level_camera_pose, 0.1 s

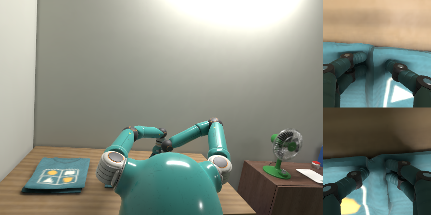R 89 649 1085, -1 100 -1, -99 -1 -15, 24, tips 0 -21 145, 12 20 147, -12 21 147. L 58 649 1315, 0 100 -1, 99 0 15, 27, tips 0 21 145, 12 -24 146, -12 -23 147. Base. Camera 669, 3 18 98, 99 -14 0
R522662521499600499401499485024t500500500i500500500m500500500 L514662579500600499599500515027t500500500i500500500m500500500 B500500500

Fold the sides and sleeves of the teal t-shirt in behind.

R523663522500600499401500485015t500505500i500494500m500495500 L515663579500600499599500514019t500495500i500504500m500505500
